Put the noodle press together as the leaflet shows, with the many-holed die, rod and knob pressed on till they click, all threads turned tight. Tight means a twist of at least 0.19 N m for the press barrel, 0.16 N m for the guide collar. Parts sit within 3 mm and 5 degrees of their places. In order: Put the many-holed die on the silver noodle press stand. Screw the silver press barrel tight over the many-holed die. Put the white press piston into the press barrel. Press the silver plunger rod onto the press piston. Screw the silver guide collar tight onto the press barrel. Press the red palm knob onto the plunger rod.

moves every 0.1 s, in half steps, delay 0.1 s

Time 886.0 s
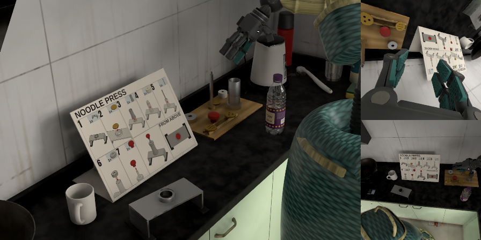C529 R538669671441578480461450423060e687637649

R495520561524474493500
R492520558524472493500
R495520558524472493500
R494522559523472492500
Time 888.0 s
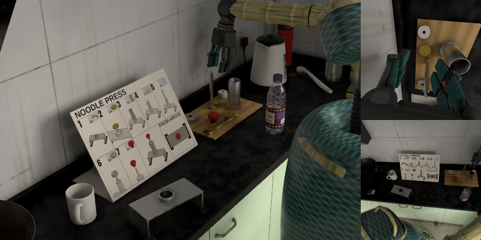C529 R531706730485599494567506426054e637647664

R494556525509466489500
R495558521509466489500
R497560517509468489500e470528507
R498556510507470487500e474528505
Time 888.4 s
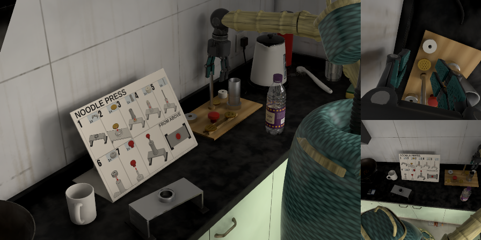C529 R530719735495600498584503446054e629652665

R499544504504476490500
R499528501503484494500
R500512497
hold
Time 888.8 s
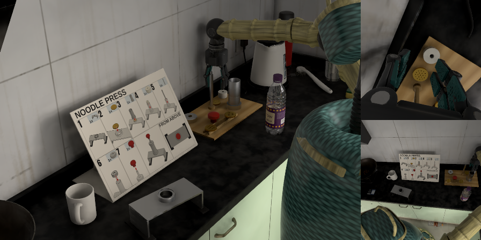C529 R530726736500600500590500457054e626655665

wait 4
R500498500
hold
hold
hold
R499500493
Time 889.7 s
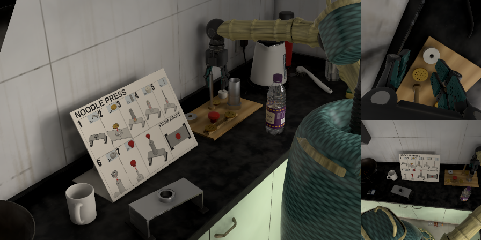C529 R530726736500600500590500457054e626655665

R499502484
R499508476
R499516467500498500500
R499528467
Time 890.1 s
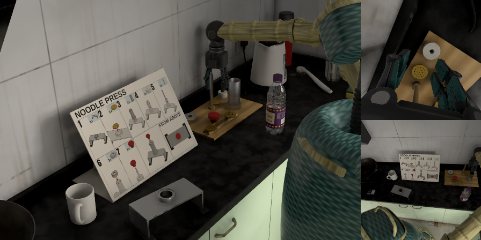C529 R530728731500600500591500457054e629654665

R500538472
R499538484
R499532493e501518504
R499522496e501518504
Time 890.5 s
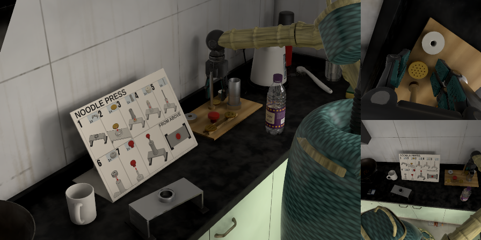C529 R530736727500600500591500458054e631656666

R499514499
R500506500
hold
R501500499500500500460
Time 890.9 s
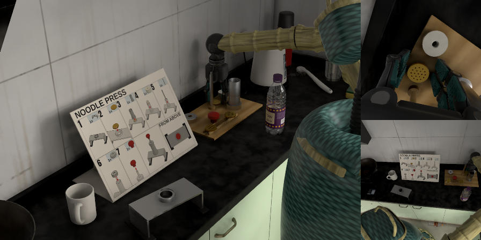C529 R530738727500600500591500458054e631658666

R499500499500500500460
R499498499500500500460
R499498499501500499490
R500498500500500500490
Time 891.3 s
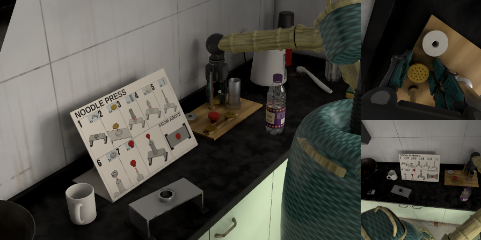C529 R530738727500600500591500458043e631658666

R500500500500500500490
hold
hold
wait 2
R499486499
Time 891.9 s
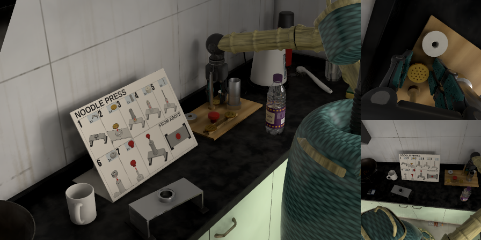C529 R530738727500600500591500458043e631658666

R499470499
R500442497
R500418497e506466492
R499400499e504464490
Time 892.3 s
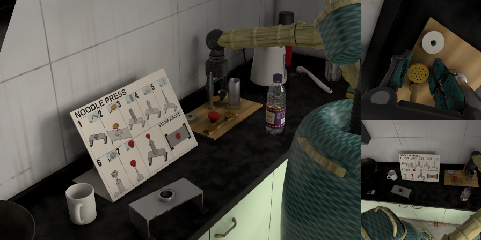C529 R530729727500600500591500458043e631652665

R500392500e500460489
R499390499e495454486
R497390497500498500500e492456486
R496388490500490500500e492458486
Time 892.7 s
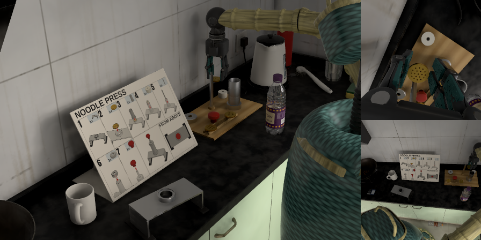C529 R530706727500600500591500458042e631643662

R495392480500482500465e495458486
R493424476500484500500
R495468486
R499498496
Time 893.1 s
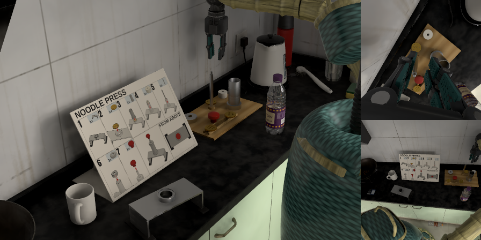C529 R529686723499600500594501467005e631636660

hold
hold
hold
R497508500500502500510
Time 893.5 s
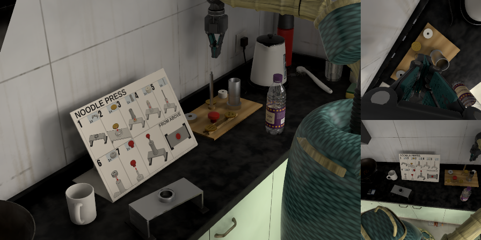C529 R529686723500600500594500467000e631636660

R499522504500504500521
R498542507500506500500
R497560508500510500529
R496578513500512500500e497534511
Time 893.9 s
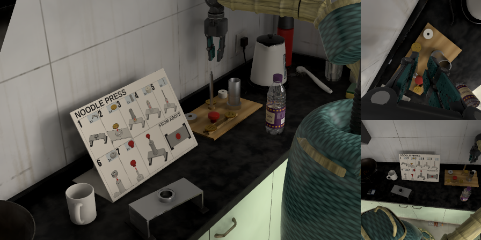C529 R528693724500600500593500464024e630639661

R496590515500514500521e494542514
R497596514500516500500e494542514
R496592513500516500500e491538511
R496580510503514500500e493536510
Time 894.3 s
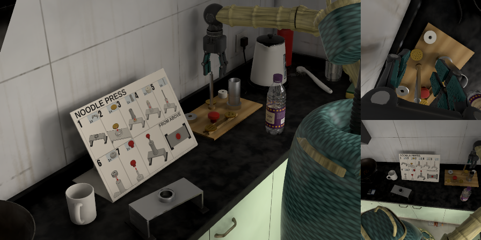C529 R528713728500600499588500453054e628648664

R497566508503510500500
R499546504500506500500
R499526501500504500500
R499512499
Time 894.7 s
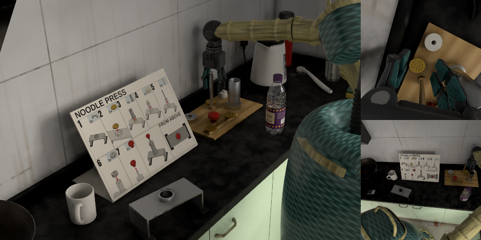C529 R527727730500600500585499447054e627653665

hold
hold
R500498500
R499498499
R496502496
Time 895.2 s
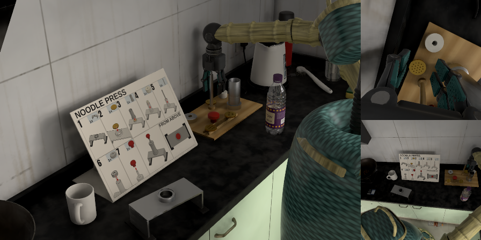C529 R527728730500600500585500447054e627653665

R494510491
R494524491
R496534493
R496536496
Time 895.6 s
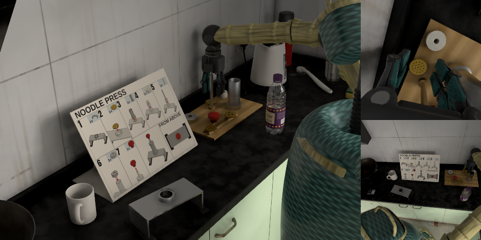C529 R526731728501600500585500447054e626655665

R497530497
R499520499
R500512500e503512503
R500506500
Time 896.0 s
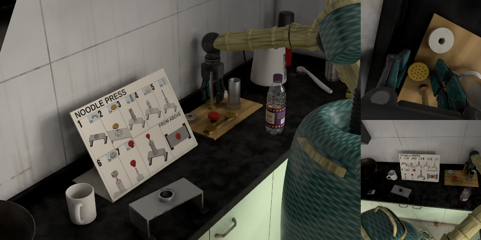C529 R526737728500600500585500447054e626657666

hold
hold
R499498499500500500460
R500500500500500500460
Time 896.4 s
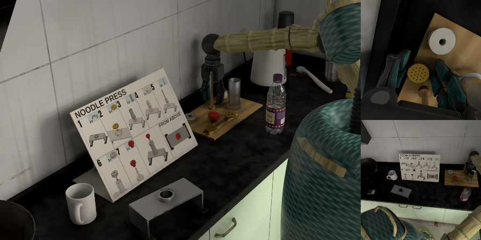C529 R526738728500600500585500447054e626658666

R501500499500500500460
R501500499500500500490
R499500499500500500490
R499500499500500500490
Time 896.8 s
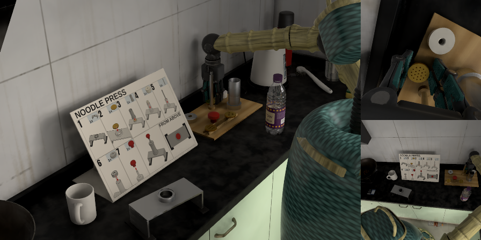C529 R526738728500600500585500447043e626658666

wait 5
R500492500
R501480501
R501464501
R501454501
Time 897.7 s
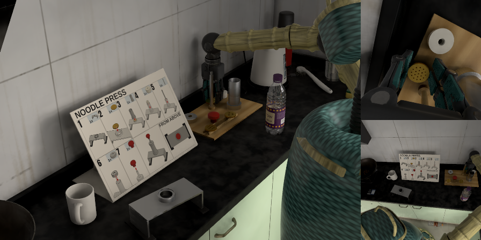C529 R526735728500600500585500447043e626656665

R500460503
R501474501
R500488500
hold
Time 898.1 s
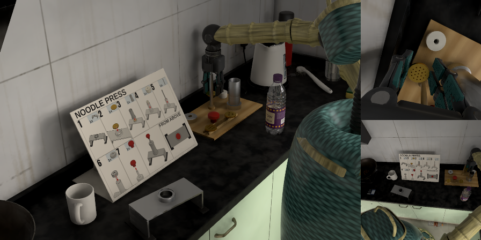C529 R526728729500600500585500447043e626653665

hold
hold
hold
R499486499e503502500
R499470499
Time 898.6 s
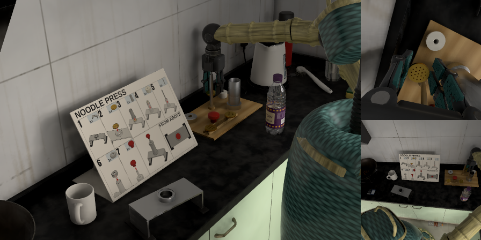C529 R526728729500600500585500447043e626653665

R501446499
R501424499
R499404499e500466489
R497396497
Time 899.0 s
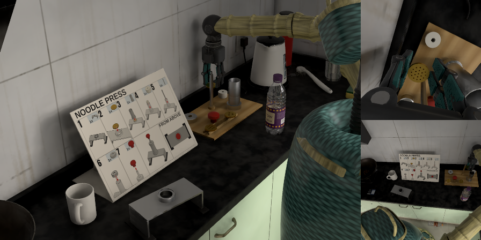C529 R526715729500600500585500447043e627647663

R496394487500490500500
R493400470500480500500
R487418443500474500500e510462487
R480438419499472499500e517470489
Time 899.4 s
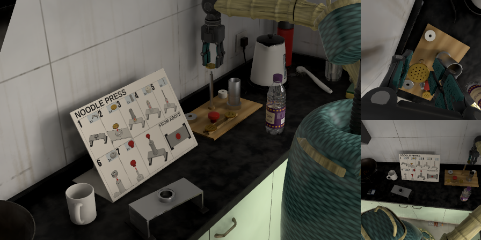C529 R525692724499600500590501456043e628637660

R477460408499472499500e519474490
R474474399499470499500e517478492
R473486395499470499500e513482493
R472492394497472500500e509486494
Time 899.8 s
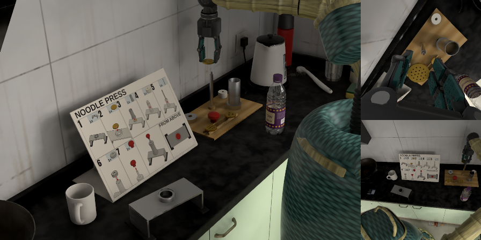C529 R520684703500600501597500477043e632631658

R472498394499472501500e506488494
R473502395499470501500e500490494
R473506395497470500500e493492496
R472510394497470500500e489494497
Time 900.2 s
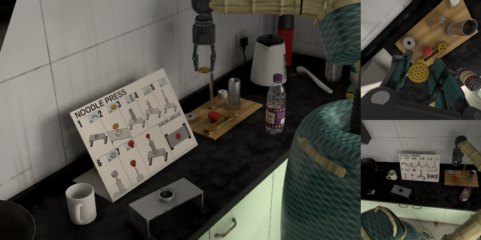C529 R514684680500600501600500499043e632629656

R472512391497470500500e486494497
R473512392499472499500e480496497
R473514395499472499500
R472518396497470500500
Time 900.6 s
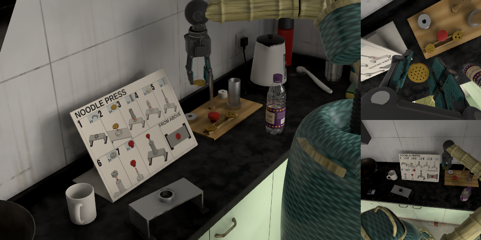C529 R508686657500600501598499521043e628627655

R473518395499470501500e468496495
R473518395499472501500e465500495
R475518396499472501500e460500494
R473520398497470500500e452498491
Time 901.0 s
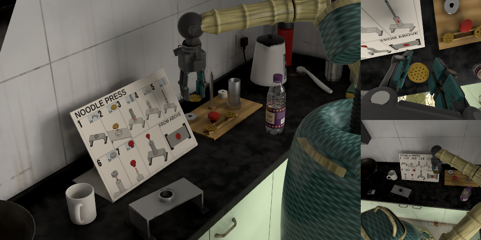C529 R503690634500600501590500543043e620626654

R473520398499470499500e449498491
R473522395500472500500e445500489
R473522395499472501500e442502486
R475522396497470500500e441502485
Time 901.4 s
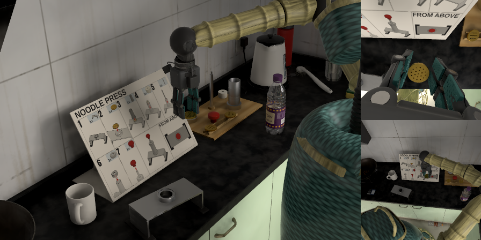C529 R497695611500600501579499562043e608625651

R475522396497470500500e437502481
R473522398500472500500e434502478
R475522396500472500500e431504475
R475524396499470501500e430506474
